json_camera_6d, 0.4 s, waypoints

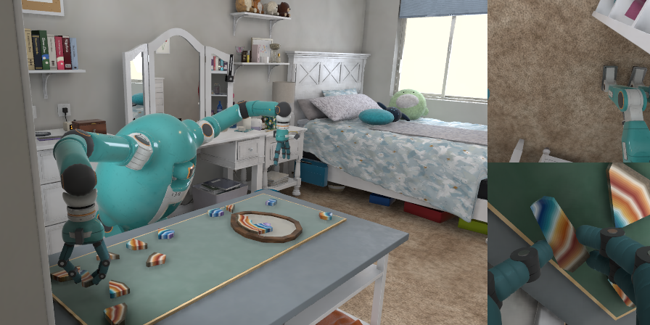R -365 265 963, -2 97 25, 99 -2 15, 21, tips 0 -20 145, 12 14 146, -12 22 146. L 176 -15 1948, -2 97 25, -42 22 -88, 126, tips 0 75 145, 12 -74 147, -12 -74 147. Base. Camera 575, 2 -97 -25
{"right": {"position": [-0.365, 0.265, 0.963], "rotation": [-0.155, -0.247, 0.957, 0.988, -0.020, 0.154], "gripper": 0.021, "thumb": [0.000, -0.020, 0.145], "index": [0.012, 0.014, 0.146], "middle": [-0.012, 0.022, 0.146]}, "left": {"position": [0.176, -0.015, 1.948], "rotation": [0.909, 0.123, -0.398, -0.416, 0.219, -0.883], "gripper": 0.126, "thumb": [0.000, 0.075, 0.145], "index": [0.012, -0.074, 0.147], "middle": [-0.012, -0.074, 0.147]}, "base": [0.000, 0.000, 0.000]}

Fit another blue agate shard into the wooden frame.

{"right": {"position": [-0.294, 0.239, 1.015], "rotation": [-0.155, -0.247, 0.957, 0.988, -0.021, 0.154], "gripper": 0.006, "thumb": [0.000, -0.014, 0.143], "index": [0.012, 0.008, 0.144], "middle": [-0.012, 0.018, 0.145]}, "left": {"position": [0.176, -0.015, 1.949], "rotation": [0.909, 0.123, -0.398, -0.416, 0.219, -0.883], "gripper": 0.126, "thumb": [0.000, 0.075, 0.145], "index": [0.012, -0.074, 0.147], "middle": [-0.012, -0.074, 0.147]}, "base": [0.000, 0.000, 0.000]}
